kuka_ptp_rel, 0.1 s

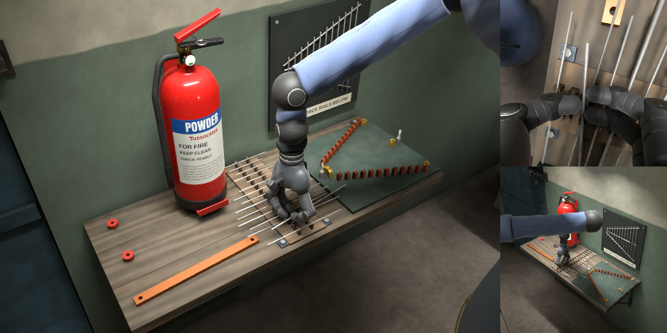R joints 92 73 -123 111 -61 -2 151, 545 -508 34, -7 12 -99, 90 -42 -12, 4, tips 0 -14 158, 15 13 160, -15 12 160. Torso joints 730. Base. Camera 289 333 925, 31 -71 -63, -92 -39 -2

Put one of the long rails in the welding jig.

GRIP(0.0)
SET_thumb({thumb_x 0.0, thumb_y 5.0, thumb_z 0.1})
SET_index({index_x 0.0, index_y -5.1, index_z 0.1})
SET_middle({middle_x 0.0, middle_y -5.1, middle_z 0.1})
